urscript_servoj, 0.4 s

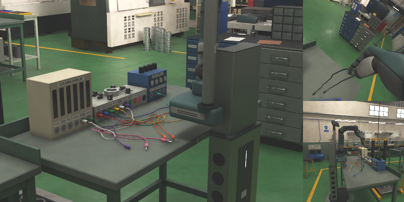R joints 60 -3 98 50 20, 324 -412 429, 17 10 -98, 24 -97 -6, 0, tips 15 42 124, 17 52 126, 7 45 63. Torso joints 665. Base. Camera -1111 1775 767, 62 -73 -28, -76 -65 0
servoj([1.0536, -0.0529, 1.7092, 0.8718, 0.3445])
rq_move(255)
set_thumb([0.015, 0.042, 0.124])
set_index([0.017, 0.052, 0.126])
set_middle([0.007, 0.045, 0.063])
set_torso([0.665])
set_base([0.000, 0.000, 0.0000])

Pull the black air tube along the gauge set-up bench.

set_thumb([0.017, 0.058, 0.118])
set_index([0.020, 0.035, 0.119])
set_middle([0.007, 0.045, 0.064])
set_base([0.000, 0.000, -0.0001])
